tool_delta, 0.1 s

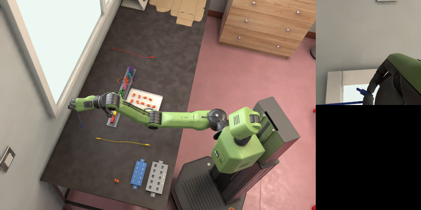R -330 1342 843, -67 52 53, -73 -34 -59, 0, tips 19 37 106, 19 56 107, 7 45 62, -10 43 55. Base. Camera 1669, 6 84 53, 100 -7 0

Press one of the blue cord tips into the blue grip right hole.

R527486525500500503500t500506497i501494497m500500501r500500500 B500500500
